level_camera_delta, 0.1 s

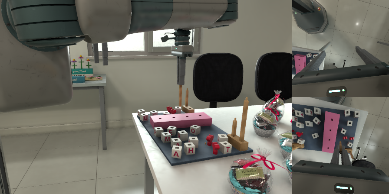R 159 181 951, 1 100 1, -24 0 97, 9. L -245 108 1151, 0 100 0, -51 0 86, 128. Base. Camera 1151, 0 26 97, 100 0 0

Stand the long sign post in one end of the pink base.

R448503451500504501491 L500500500500500500500
